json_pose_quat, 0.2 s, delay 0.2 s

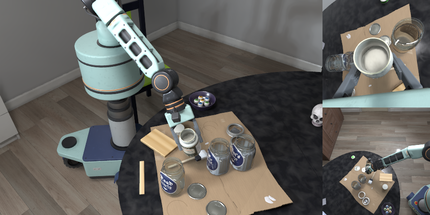R 359 -707 148, 32 -49 -81, -94 -21 -25, 62. Camera 280 -1397 861, -1 78 -62, 100 -2 -5
{"arm": {"position": [0.359, -0.707, 0.148], "rotation": [0.082, 0.719, -0.623, 0.296], "gripper": 0.062}}

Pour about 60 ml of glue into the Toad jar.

{"arm": {"position": [0.357, -0.711, 0.155], "rotation": [0.012, 0.707, -0.640, 0.300], "gripper": 0.058}}
